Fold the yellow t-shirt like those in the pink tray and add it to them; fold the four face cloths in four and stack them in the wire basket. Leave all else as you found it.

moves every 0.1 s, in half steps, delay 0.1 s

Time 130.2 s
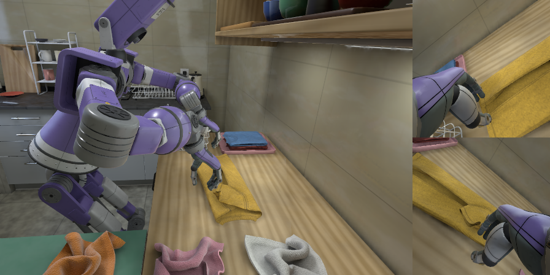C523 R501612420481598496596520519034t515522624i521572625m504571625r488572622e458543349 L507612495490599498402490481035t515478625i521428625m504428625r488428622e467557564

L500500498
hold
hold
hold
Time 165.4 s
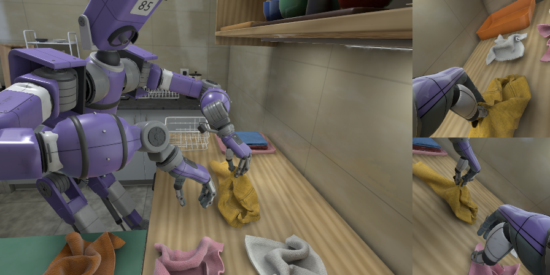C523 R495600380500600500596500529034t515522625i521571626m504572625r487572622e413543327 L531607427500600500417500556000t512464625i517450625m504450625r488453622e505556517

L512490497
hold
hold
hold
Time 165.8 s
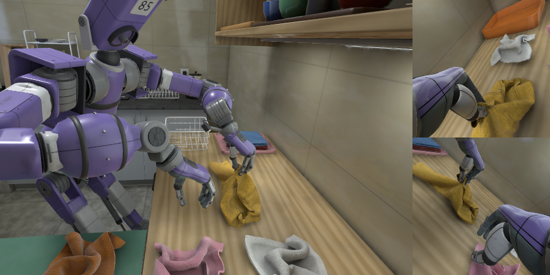C523 R495600380500600500596500530034t515522625i521571626m504572625r487572622e413543327 L533605426500600500415500552000t512464625i517450625m504450625r488453622e506556515

hold
hold
hold
hold
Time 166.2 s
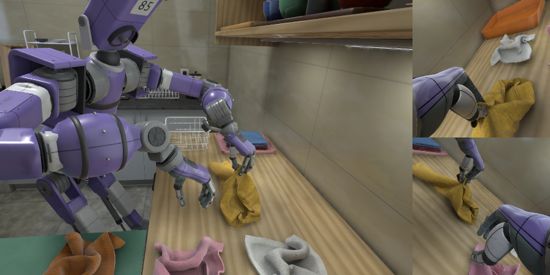C523 R495600380500600500596500530034t515522625i521571626m504572625r487572622e413543327 L533605426500600500415500553000t512464625i517450625m504450625r488453622e506556515

hold
hold
hold
hold
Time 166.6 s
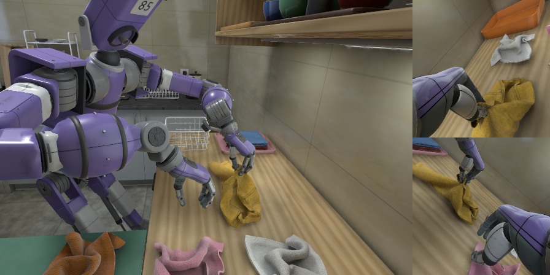C523 R495600380500600500596500530034t515522625i521571626m504572625r487572622e413543327 L533605426500600500415500553000t512464625i517450625m504450625r488453622e506556515

hold
hold
hold
hold
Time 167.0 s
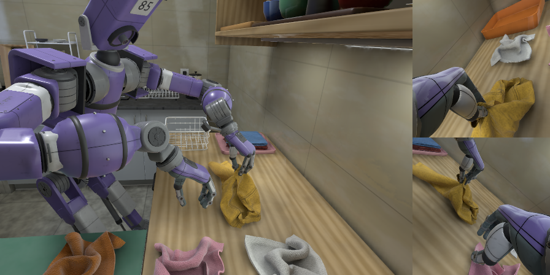C523 R495600380500600500596500529034t515522625i521571626m504572625r487572622e413543327 L533605426500600500415500553000t512464625i517450625m504450625r488453622e506556515

L492506502500502500500
L484512503500506500500
L474520506500512500500
L468524507500516500500
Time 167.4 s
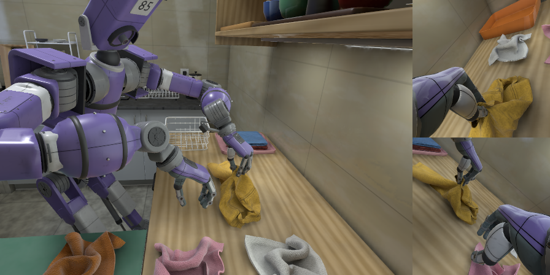C523 R495600380500600500596500530034t515522625i521571626m504572625r487572622e413543327 L530607427500600500417500555000t512464625i517450625m504450625r488453622e505556516

L463528507500520500500e492506520
L461530508500520500500e491506522
L461534510500518500500e489510523
L461534512500516500500
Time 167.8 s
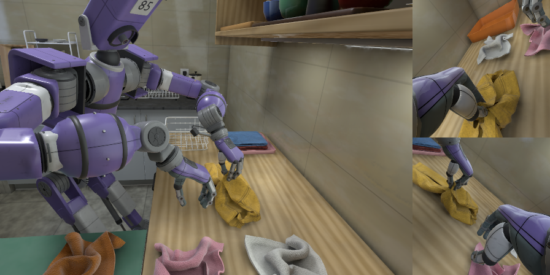C523 R495600380500600500596500529034t515522625i521571626m504572625r487572622e413543327 L522613429500600500425500566000t512464625i517450625m504450625r488453622e504558520

L466534512500516500500
L466536512499514503500
L467536510499512503500
L470536508500510500500
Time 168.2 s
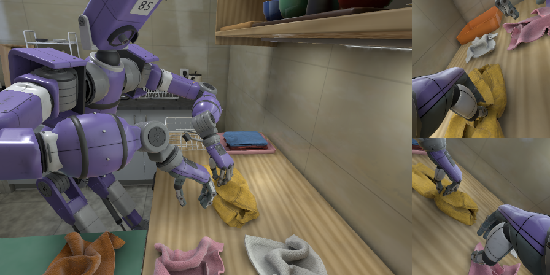C523 R495600380500600500596500530034t515522625i521571626m504572625r487572622e413543327 L515620431500600500433500574000t512464625i517450625m504450625r488453622e501561524

L480530505500508500500
L488520503500506500500
L492510502
hold
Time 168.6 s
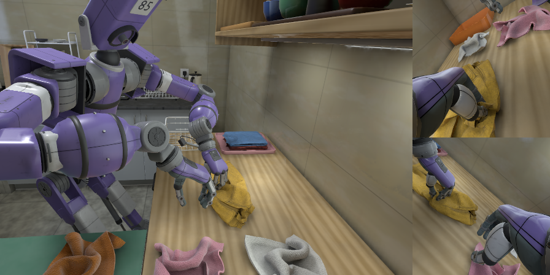C523 R495600380500600500596500530034t515522625i521571626m504572625r487572622e413543327 L511626432500600500437500578000t512464625i517450625m504450625r488453622e499564526

hold
hold
Lm501505497
Lt504482493i503509496m500501498r499496501
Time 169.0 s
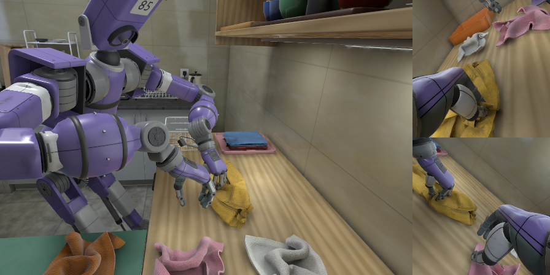C523 R495600380500600500596500530034t515522625i521571626m504572625r487572622e413543327 L511626432500600500437500578000t512464625i517450625m504450625r488453622e499565526

Lt503498498i503496500m500489500r499485502
Lt502511500i502481501m500480501r499475502
Lt502516500i501481500m500484500r500484499
Li501483499m500488500r501492498
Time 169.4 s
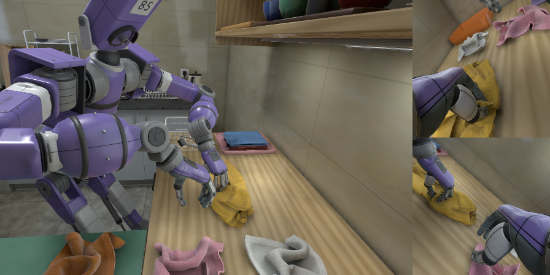C523 R495600380500600500596500530034t515522625i521571626m504572625r487572622e413543327 L511626432500600500437500578017t515468624i520439626m504436626r486434624e499565526

Lt500506500i501493499m500495500r501496498
Li500498500
Lr500497500
hold
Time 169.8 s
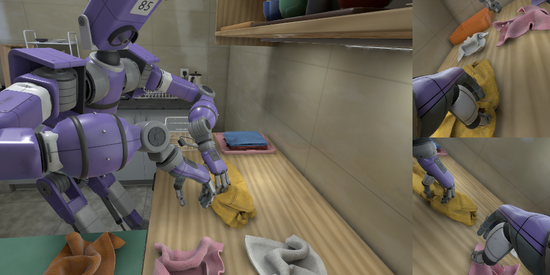C523 R495600380500600500596500530034t515522625i521571626m504572625r487572622e413543327 L511626432500600500437500578035t515478624i521428625m504428625r488429621e499565526

L502498499
hold
L500498500
hold
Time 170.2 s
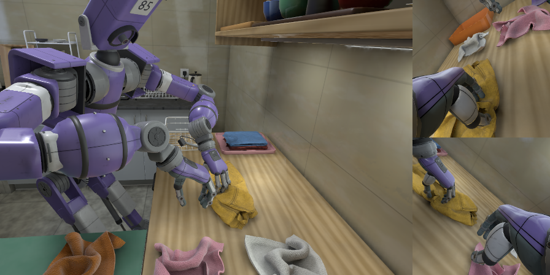C523 R495600380500600500596500530034t515522625i521571626m504572625r487572622e413543327 L511626432500600500437500578034t515478624i521429625m504428625r487428621e499565526

L500498500
hold
L500498500
hold
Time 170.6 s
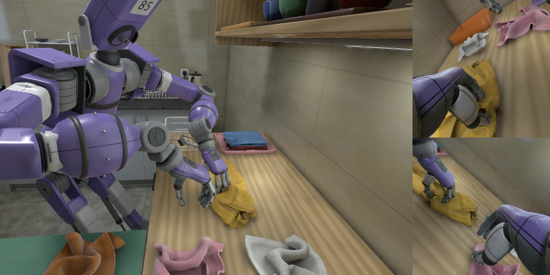C523 R495600380500600500596500530034t515522625i521571626m504572625r487572622e413543327 L511625432500600500437500578035t515478624i521429625m504428625r487428621e499564526

L500498500
L501490502
L502480504
L502468504
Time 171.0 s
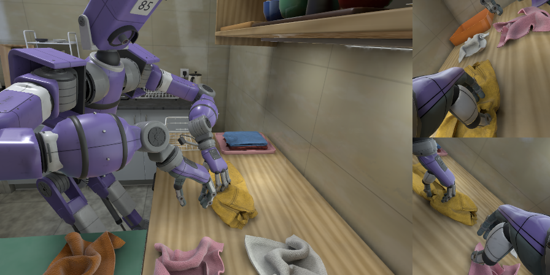C523 R495600380500600500596500530034t515522625i521571626m504572625r487572622e413543327 L511623432500600500437500578035t515478624i521429625m504428625r487428621e499563527

L502460504
L503458505e509472505
L503458505
L502462504
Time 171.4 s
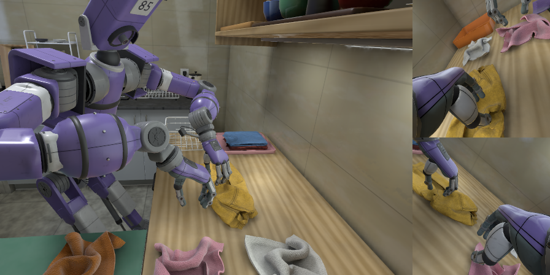C523 R495600380500600500596500530034t515522625i521571626m504572625r487572622e413543327 L511616433500600500437500578035t515478624i521429625m504428625r487428621e500560528

L500468504
L499482503
hold
hold
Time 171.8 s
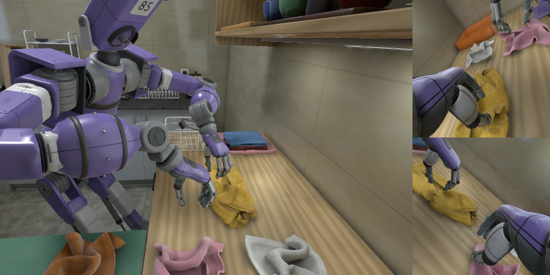C523 R495600380500600500596500530034t515522625i521571626m504572625r487572622e413543327 L511610434500600500437500578035t515478624i521429625m504428625r487428621e501556529

hold
L499508498500498500500t500496500i500504500m500504500r500504500
L500514496500494500500t500495500i500502500m500502500
L499522494500492500500t500498500m500502500r500501500
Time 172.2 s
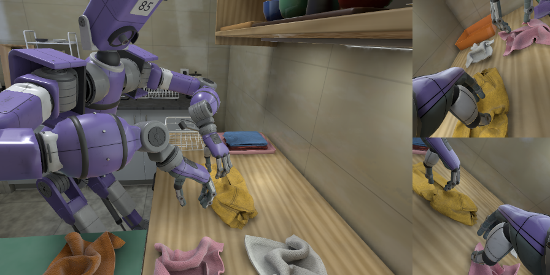C523 R495600380500600500596500529034t515522625i521571626m504572625r487572622e413543327 L511611434500600500436500577031t515476624i521431625m504430625r487430621e501557529

L499528494500490500500t500497500i500502500m500502500r500501500
L497532495500490500500t501490498i500506499m500504499
L498530496500492500500t500498500i500501500m500501500
L500530500t500503500
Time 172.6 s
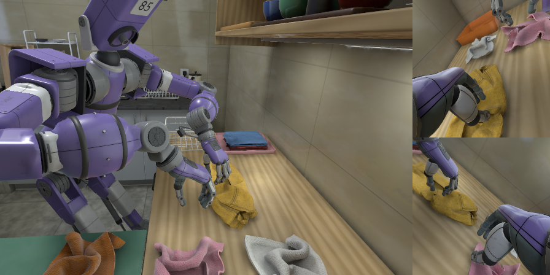C523 R495600380500600500596500529034t515522625i521571626m504572625r487572622e413543327 L511617432500600500431500573020t516469624i521435625m504433625r487432621e501561526

L500530500
L500524500e498506496
L500518500
hold
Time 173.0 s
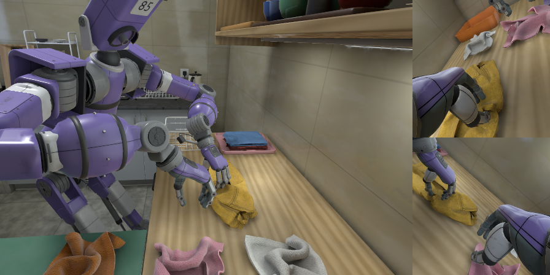C523 R495600380500600500596500530034t515522625i521571626m504572625r487572622e413543327 L511622432500600500430500572026t515474624i521432625m504433625r487432621e500564525

hold
hold
hold
hold
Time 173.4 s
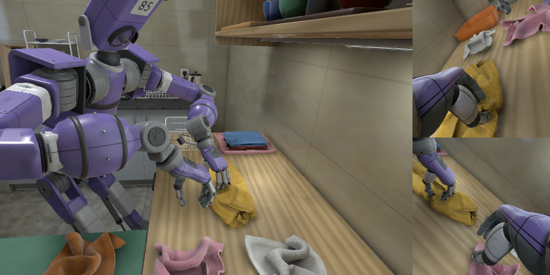C523 R495600380500600500596500529034t515522625i521571626m504572625r487572622e413543327 L511623432500600500430500572027t515474624i521432625m504433625r487432621e500564525

hold
hold
Lt500496500i500504500m500505500r500505500
hold
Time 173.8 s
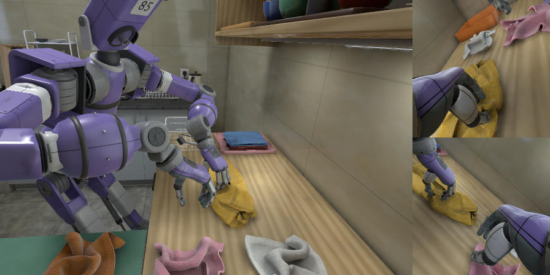C523 R495600380500600500596500530034t515522625i521571626m504572625r487572622e413543327 L511623432500600500431500572026t515474624i521433625m504433625r487432621e500564525

Li500505500m500505500r500505500
Lt500497500i500505500m500505500r500505500
Lt500497500i500505500m500505500r500505500
Lt500497500i500505500m500505500r500505500
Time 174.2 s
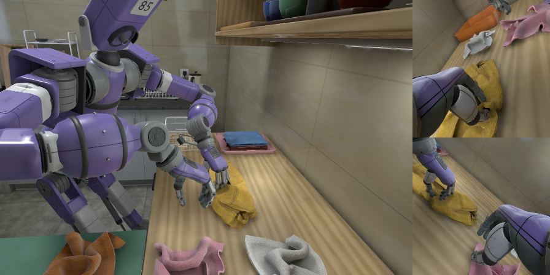C523 R495600380500600500596500530034t515522625i521571626m504572625r487572622e413543327 L511623432500600500430500572015t515469624i521439625m504440626r487439621e500564525

Lt500497500i500505500m500506500r500505500
Lt500497500i500505500m500506500r500505500
Lt500496501i500505500m500506500r500505500
Li500506500m500506500r500505500
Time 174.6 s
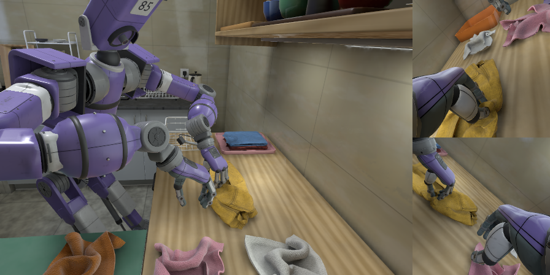C523 R495600380500600500596500530034t515522625i521571626m504572625r487572622e413543327 L511623432500600500430500572005t516466624i521445626m504447626r487445622e500564525

Lt499495500i500506499m500506499r500505500
Lt499493499i500506498r500505500
Lt500492499m500503499r500504500
Lt500494498i500503499
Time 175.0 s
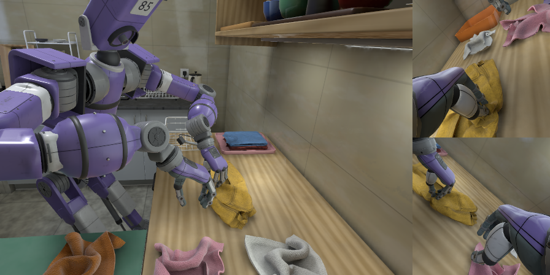C523 R495600380500600500596500530034t515522625i521571626m504572625r487572622e413543327 L511623432500600500430500572000t515463625i521449625m504451626r487452622e500564525

Lt501486495i499508497m501505497
Lt502479491i499512495m501507496
Lt502476490i498513494m501508496
Lt502477491i498513495
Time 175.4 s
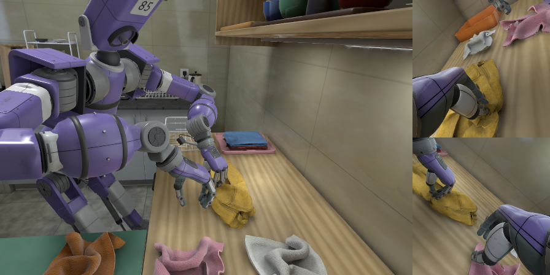C523 R495600380500600500596500530034t515522625i521571626m504572625r487572622e413543327 L511623432500600500431500572000t515462625i522449626m504452626r487453622e500564525

hold
hold
hold
hold
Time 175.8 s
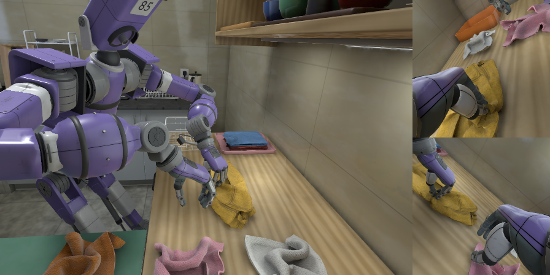C523 R495600380500600500596500530034t515522625i521571626m504572625r487572622e413543327 L511623432500600500431500572000t515462625i520450626m503453626r487453622e500564525

hold
hold
hold
hold
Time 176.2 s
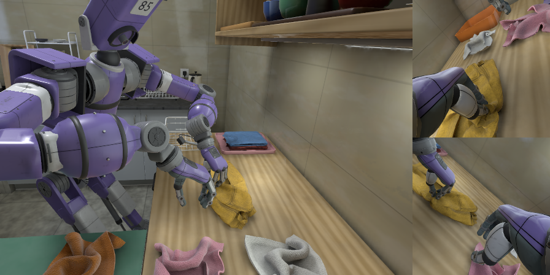C523 R495600380500600500596500530034t515522625i521571626m504572625r487572622e413543327 L511623432500600500431500572000t515462625i520450626m503453626r487453622e500564525

hold
hold
L504490498
L505480497
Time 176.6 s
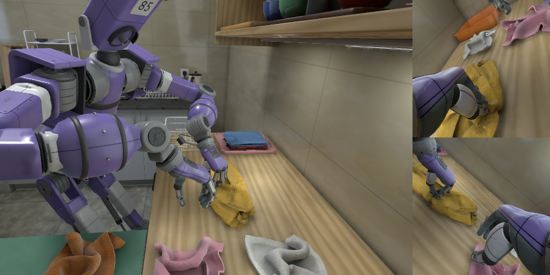C523 R495600380500600500596500530034t515522625i521571626m504572625r487572622e413543327 L511623432500600500431500572000t515462625i520450626m503453626r487453622e500564525

L505474496
L505474497
L505474497
L505478497
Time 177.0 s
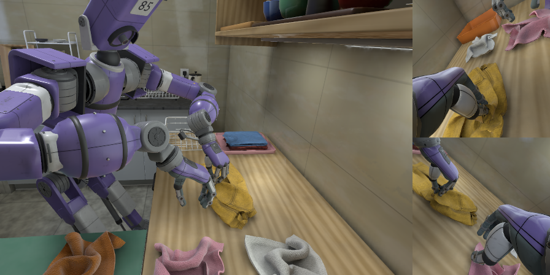C523 R495600380500600500596500530034t515522625i521571626m504572625r487572622e413543327 L512618432500600500431500572000t515462625i520450626m503453626r487453622e501562525

L504488498
hold
L500500500
hold
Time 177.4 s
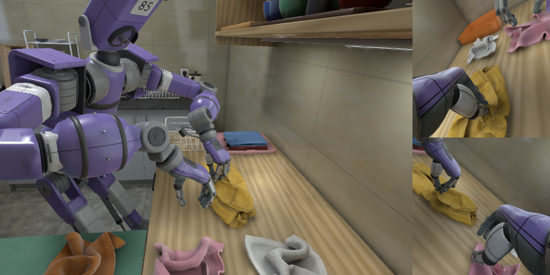C523 R495600380500600500596500530034t515522625i521571626m504572625r487572622e413543327 L513615431500600500430500572000t515462625i520450626m503453626r487453622e501560525

hold
hold
hold
hold
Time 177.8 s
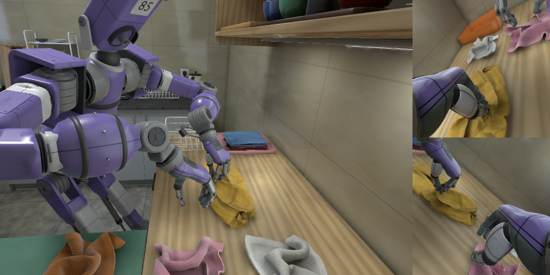C523 R495600380500600500596500530034t515522625i521571626m504572625r487572622e413543327 L513615431500600500430500572000t515462625i520450626m503453626r487453622e501560525

hold
L505492497500498500500
L508484494500494500500
L513476491500492500500
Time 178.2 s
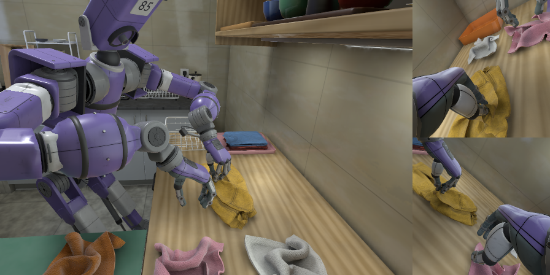C523 R495600380500600500596500530034t515522625i521571626m504572625r487572622e413543327 L513614431500600500430500571000t515462625i520450626m503453626r487453622e501560525

L518470491500490500500
L526464489500488500500
L530462488500486500500e514476478
L541458484500482500500
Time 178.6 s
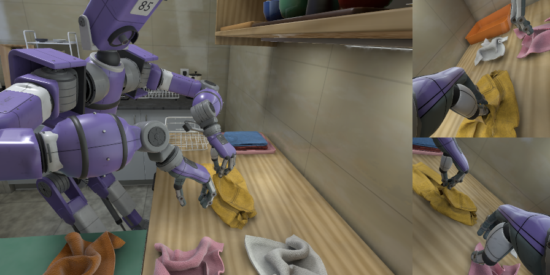C523 R495600380500600500596500529034t515522625i521571626m504572625r487572622e413543327 L518608429500600500424500565000t515462625i520450626m503453626r487453622e503558522

L550460484502478499500
L556466483502476499500
L561472483499476498500
L565480486499476498500
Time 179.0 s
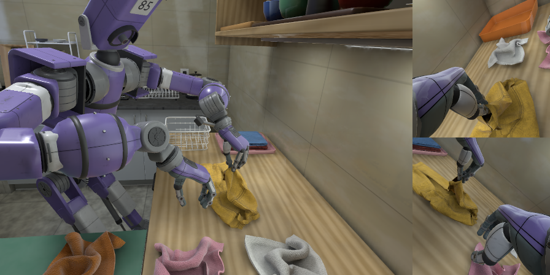C523 R495600380500600500596500529034t515522625i521571626m504572625r487572622e413543327 L529600425500600500415500552000t515462625i520450626m503453626r487453622e506554515

L565484488500474500500
L566486490500474500500e510486466
L567490492499476498500e508486467
L568498493500478496500
